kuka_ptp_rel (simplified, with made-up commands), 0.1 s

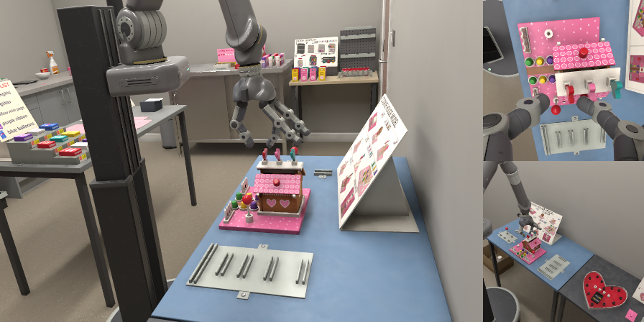R joints 31 28 -1 134 -2 17 -17, 393 -207 216, 5 -3 -100, 93 -36 6, 37, tips 0 -31 176, 30 124 157, 0 29 178, -30 119 162. Torso joints 986. Base. Camera 410 -1261 546, -6 94 -34, 100 4 -9

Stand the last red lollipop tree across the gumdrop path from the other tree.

PTP_REL {A1 -3.07, A2 0.29, A3 0.33, A4 0.41, A5 -0.53, A6 -0.98, A7 0.90}
GRIP(36.7)
